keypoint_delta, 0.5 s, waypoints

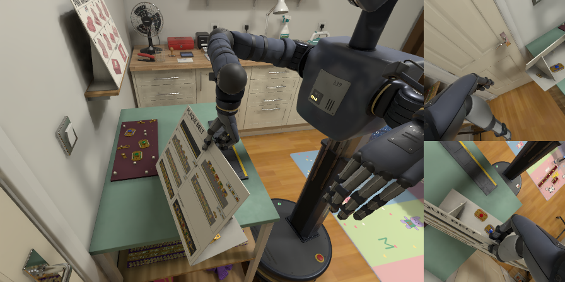R 0 424 505, -62 74 -25, 69 67 28, 0, tips 14 39 124, 24 51 125, 4 52 124, -10 43 56, -22 41 51. L 257 293 242, 0 100 0, 93 0 37, 96, tips 15 12 123, 21 -106 124, 4 -106 125, -13 -107 122, -28 -104 102. Base. Camera 718, 2 62 78, 100 -3 0

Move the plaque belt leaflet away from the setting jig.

R496508497513495465516502474t504533483i494480489m501487492r500500500l501500500 L500500500 B500500500
